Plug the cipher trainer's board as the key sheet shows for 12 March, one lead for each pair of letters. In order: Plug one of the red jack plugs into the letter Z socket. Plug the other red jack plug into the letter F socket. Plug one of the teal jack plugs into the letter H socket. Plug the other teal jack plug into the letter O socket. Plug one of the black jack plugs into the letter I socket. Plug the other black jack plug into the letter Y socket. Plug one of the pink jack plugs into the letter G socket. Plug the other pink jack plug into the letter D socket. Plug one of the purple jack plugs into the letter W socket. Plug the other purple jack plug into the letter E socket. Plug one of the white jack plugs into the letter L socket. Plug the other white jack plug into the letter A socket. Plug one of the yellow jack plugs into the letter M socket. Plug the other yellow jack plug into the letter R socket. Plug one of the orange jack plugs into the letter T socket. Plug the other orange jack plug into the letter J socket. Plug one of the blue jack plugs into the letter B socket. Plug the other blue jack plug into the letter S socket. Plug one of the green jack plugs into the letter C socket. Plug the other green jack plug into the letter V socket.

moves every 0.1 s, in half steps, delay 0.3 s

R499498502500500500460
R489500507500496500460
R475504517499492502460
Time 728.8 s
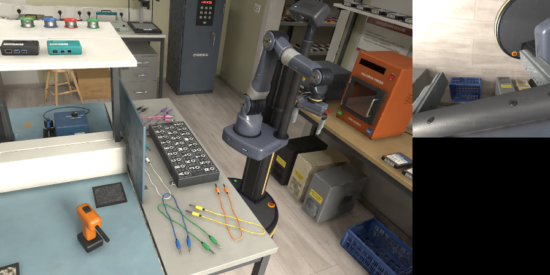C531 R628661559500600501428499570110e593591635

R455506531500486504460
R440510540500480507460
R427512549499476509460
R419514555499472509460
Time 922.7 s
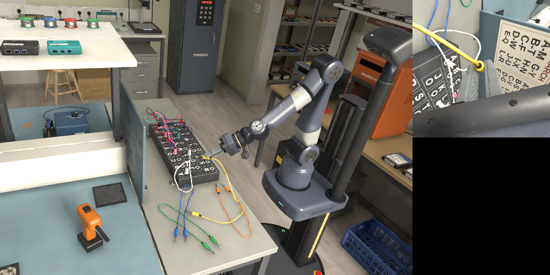C531 R523684521420559490454429447012e626589546

R487502555473516483500
R486502557473516483500
R483504558474516481500
R481502557474516481500
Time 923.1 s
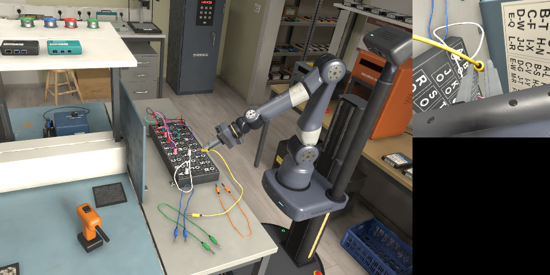C531 R522683531424563486444424467012e629589547

R479502557474516481500
R476502558474514481500
R474504557473512479500
R473504559474512477500
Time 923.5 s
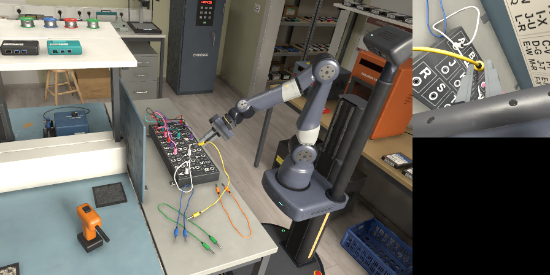C531 R518684545431570480430429493012e624589547

R473506559475512475500
R473508559475510475500
R473510559476510474500
R474512557479508473500
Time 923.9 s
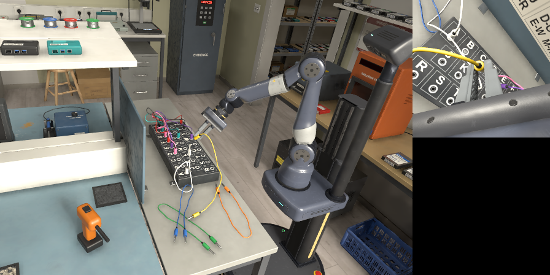C531 R513685557440575471420442513012e614590551

R475518555479508473500
R475524555480506471500
R479532553481506470500
R482542548484504469500
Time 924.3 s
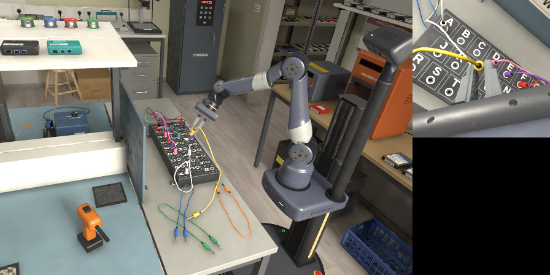C531 R507687570454580461412462528012e601594560

R486552538486504473500
R490556527489502476500
R498548515493502484500
R500536507496502491500
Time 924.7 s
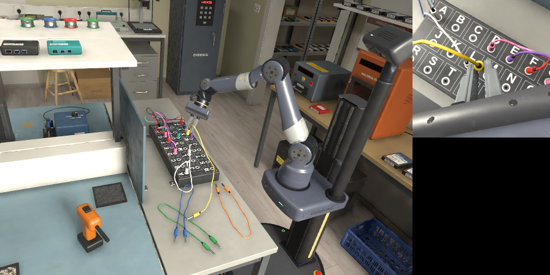C531 R503695581471582451407488535012e586604571

R502520501498500496500
hold
hold
hold
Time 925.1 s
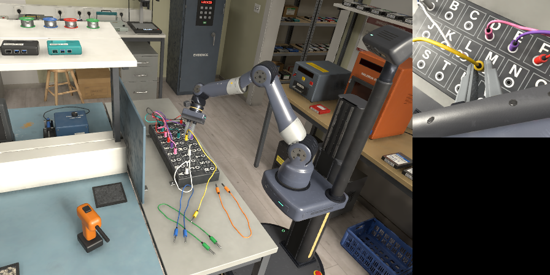C531 R502704584478582447407499537012e577612578

hold
hold
R501498498
R502498497
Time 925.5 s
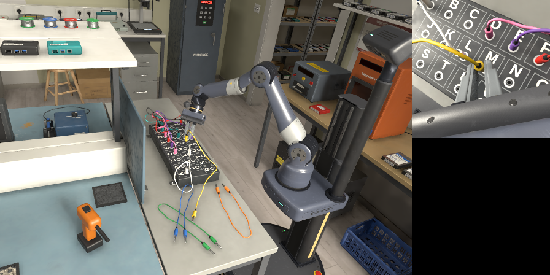C531 R502705584479582447407500536012e576612578

hold
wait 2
R501504498
R499510497499500497500
R499514497
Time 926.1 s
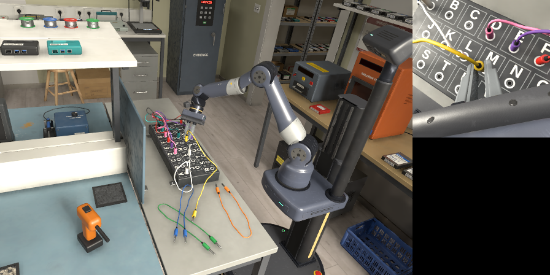C531 R502705584479582447407500536012e576612578

R501512498
R503512499
R502514501
R500516500
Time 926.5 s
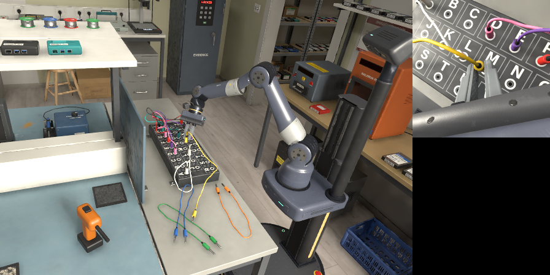C531 R502707584480582446407501536012e575613578

R501514498
R501508498
hold
hold
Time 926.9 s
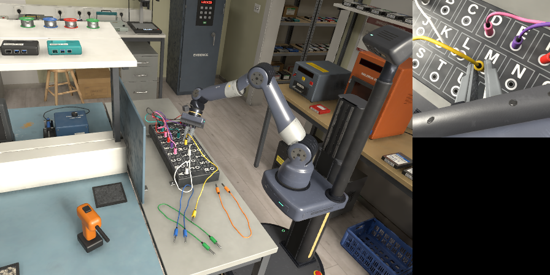C531 R502710584480582446407501536012e574615579

R501508498
R501518498
R501524498
R501524498
